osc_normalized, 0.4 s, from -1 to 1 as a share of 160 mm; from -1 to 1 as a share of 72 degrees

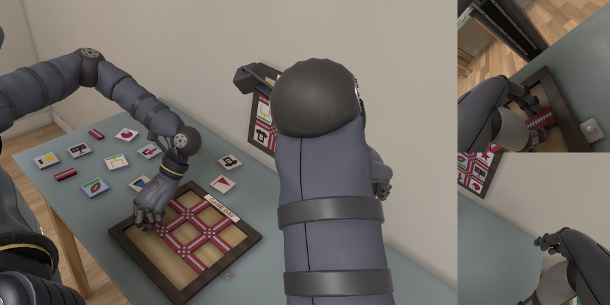R 437 -313 377, 0 0 -100, 100 0 0, 96, tips 15 -12 123, 21 106 124, 4 106 125, -13 107 122, -28 104 102. L 368 77 22, 0 -2 -100, 99 17 0, 21, tips 14 -28 125, 24 -64 126, 6 -65 126, -10 -41 59, -22 -40 54. Camera 108 -479 721, 52 59 -62, 78 -62 7

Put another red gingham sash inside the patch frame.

[0.000, 0.000, 0.000, 0.000, 0.000, 0.000, -1.00, 0.000, 0.000, 0.000, 0.000, 0.000, 0.000, 0.000, 0.000, 0.000, 0.000, 0.000, 0.000, 0.000, 0.000, 0.000, -0.003, -0.001, 0.061, 0.005, 0.005, -0.001, 0.31, 0.002, 0.059, 0.001, 0.001, -0.055, 0.001, 0.000, -0.057, 0.001, 0.001, 0.001, 0.007, 0.000, 0.000, 0.000]
